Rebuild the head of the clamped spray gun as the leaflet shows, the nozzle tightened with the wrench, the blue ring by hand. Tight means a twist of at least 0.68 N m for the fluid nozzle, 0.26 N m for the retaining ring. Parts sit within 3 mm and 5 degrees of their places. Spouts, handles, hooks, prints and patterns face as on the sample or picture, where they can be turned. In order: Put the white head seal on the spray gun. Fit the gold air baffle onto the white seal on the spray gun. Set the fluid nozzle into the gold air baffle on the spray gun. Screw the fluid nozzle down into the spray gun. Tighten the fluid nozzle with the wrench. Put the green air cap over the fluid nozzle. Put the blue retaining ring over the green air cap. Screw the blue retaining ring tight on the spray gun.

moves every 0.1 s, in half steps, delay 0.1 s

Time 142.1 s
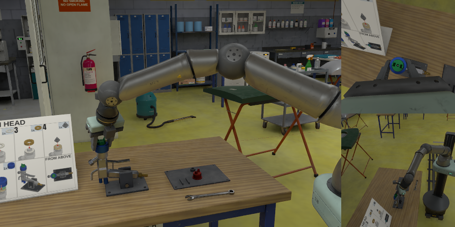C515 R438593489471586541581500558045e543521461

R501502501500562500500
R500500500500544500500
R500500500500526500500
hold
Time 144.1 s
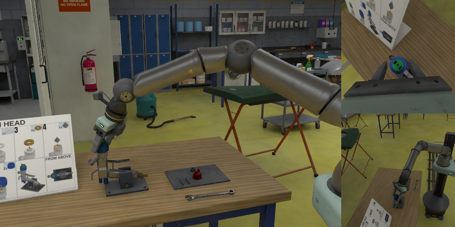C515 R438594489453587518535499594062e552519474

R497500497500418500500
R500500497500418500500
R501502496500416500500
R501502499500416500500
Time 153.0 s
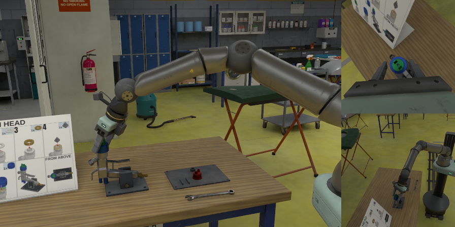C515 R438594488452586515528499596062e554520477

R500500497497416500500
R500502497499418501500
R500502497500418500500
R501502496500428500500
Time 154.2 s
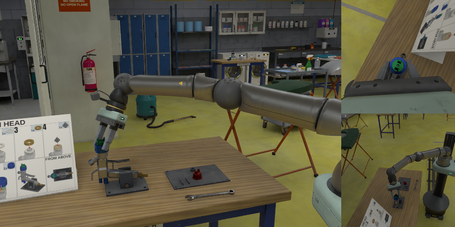C515 R438594487464587466432501573045e545547480

R499500504501562501500
R499502504500570500500
R499502504501572499500
R499502504501572499500
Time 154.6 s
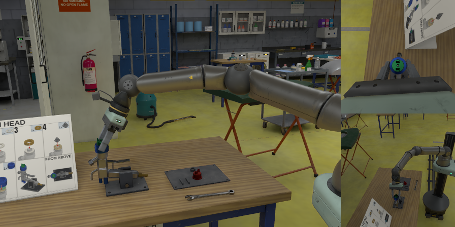C515 R437594488452586484470501595044e555536488

R500502503501572499500
R502502504501572499500
R502502504501574499500
R503502503501574499500
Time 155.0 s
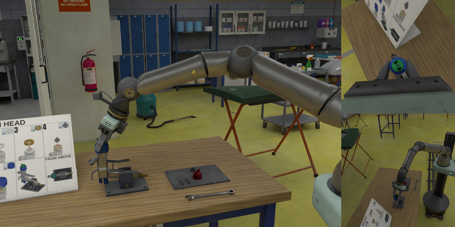C515 R437594488450586509518501598044e554522479

R503502503501572499500
R503502503500572497500
R503502503500572497500
R503502500501574499500
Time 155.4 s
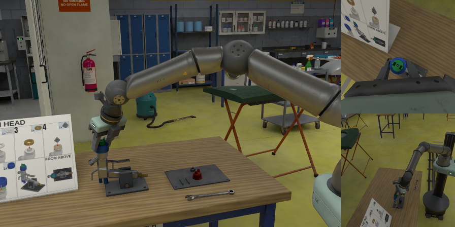C515 R438594489462586533567501574044e546520465

R501502501501574499500
R503502500499566499500
R503502497497550500500
R501502496500532500500
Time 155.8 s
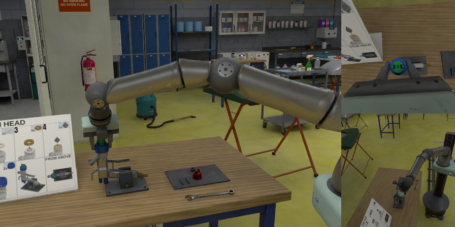C515 R439594490487587548597500526045e535532453

R501502496500518500500
R501502493
hold
hold
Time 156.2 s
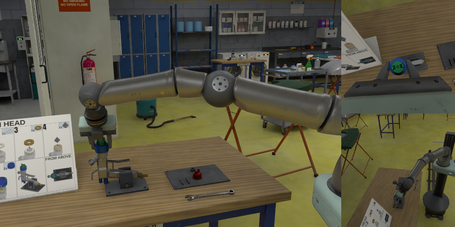C515 R439594490493586550599500513045e532538450

R500502494500504500511
hold
hold
hold
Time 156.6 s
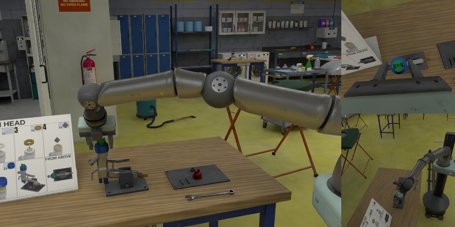C515 R439594490494586550599500512056e532539449

hold
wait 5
R500498500
hold
hold
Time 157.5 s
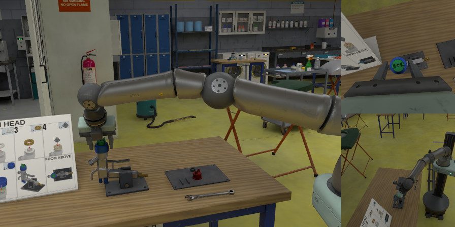C515 R439594490494586550599500511056e532539449

hold
R500482500
R503462500499498499500
R508440497497484500500
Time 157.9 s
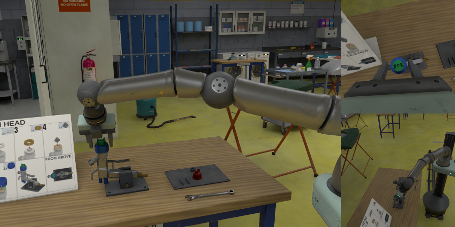C515 R439591490494586550599500512056e532539448

R515426495497466500514
R524432494497454500500
R525456490497446500500
R526470489497442497500
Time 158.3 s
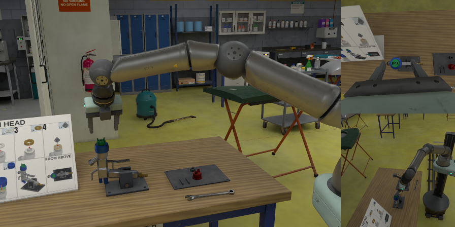C515 R442577488481587545592500539070e541519455

R526476489497446497500e561436533
R519486490499460499500e545458524
R514494494499474499500e529478518
R507498498499486499500
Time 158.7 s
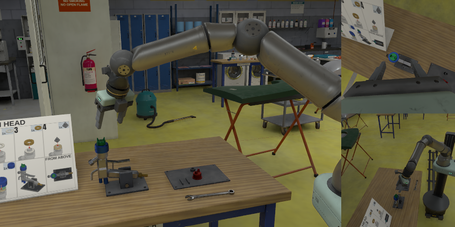C515 R448573486468588535573500569070e555505463

hold
hold
hold
hold
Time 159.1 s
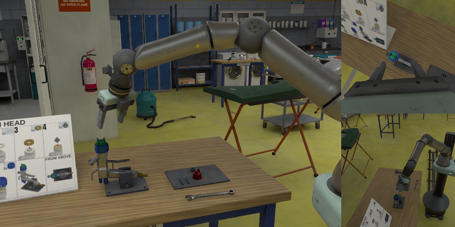C515 R448572486467588533570500571070e557504464

hold
hold
hold
hold
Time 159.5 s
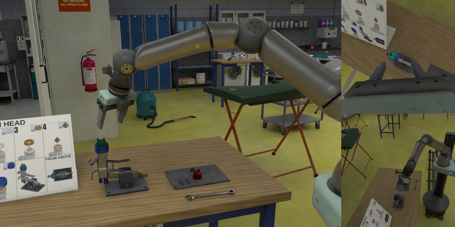C515 R448572486467588533570500571070e556504464

hold
hold
hold
hold
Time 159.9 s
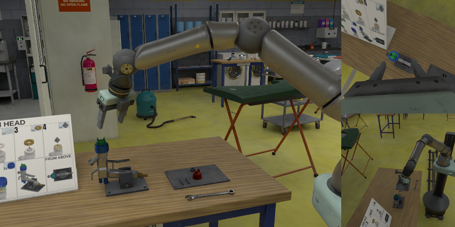C515 R448572486467588533570500571070e556504464

done
